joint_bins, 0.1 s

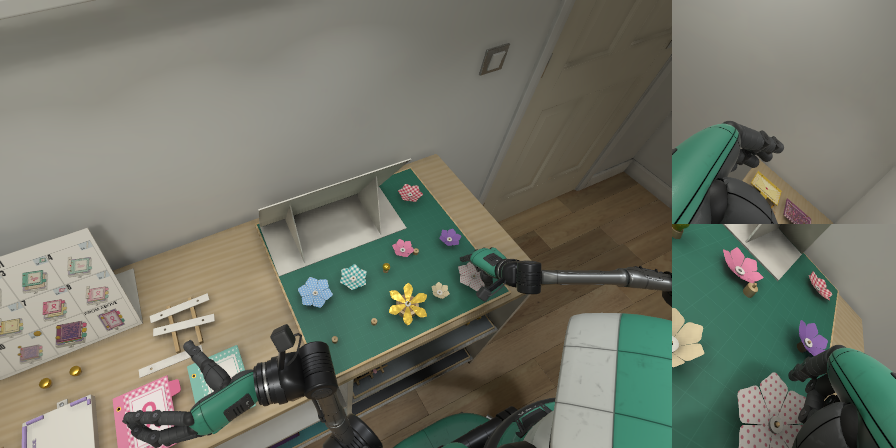R joints 64 67 -74 131 -150 72 -113, 465 -203 859, 8 -9 -99, 100 3 7, 70, tips 15 -11 123, 15 105 124, 6 43 74, -10 40 66, -21 39 59. L joints 40 13 17 136 122 87 -93, 383 527 1248, 73 67 -14, 65 -74 -16, 96, tips 15 12 123, 21 -106 124, 4 -106 125, -13 -107 122, -28 -104 102. Torso joints 232. Base. Camera 141 351 1829, 54 -23 -81, -42 -91 -2

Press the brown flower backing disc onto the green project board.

129 128 129 129 130 129 127 183 128 128 128 129 128 128 128 128 128 128 128 128 128 128 128 128 128 128 128 128 128 128 255 128 128 128 128 128 128 128 128 128 128 128 128 128 128 128 128 128 128 128
